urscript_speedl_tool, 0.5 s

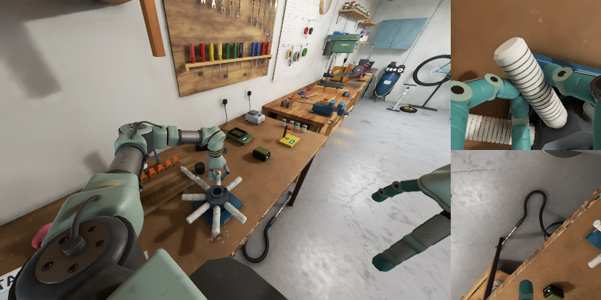R 300 256 108, 0 100 0, -79 0 62, 142, tips 0 -82 147, 71 41 147, -71 41 147. L -45 565 527, 0 100 -4, 100 0 1, 19, tips 0 26 146, 7 -11 139, -7 -11 139. Base. Head 38 36. Camera 630, 0 59 81, 100 0 0

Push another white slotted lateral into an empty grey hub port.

speedl(in_tool([0.000, 0.000, 0.000, 0.00, 0.00, 0.00]), a=5) # right
rq_move(0) # right
set_thumb([0.000, 0.000, 0.000]) # right
set_index([0.000, 0.000, 0.000]) # right
set_middle([0.000, 0.000, 0.000]) # right
speedl(in_tool([0.006, -0.002, -0.043, 0.00, 0.02, 0.00]), a=5) # left
rq_move(147) # left
set_thumb([0.000, 0.030, 0.006]) # left
set_index([0.025, -0.014, 0.006]) # left
set_middle([-0.026, -0.014, 0.005]) # left
set_base([0.000, 0.000, 0.000])
set_head([0.00, 0.00])
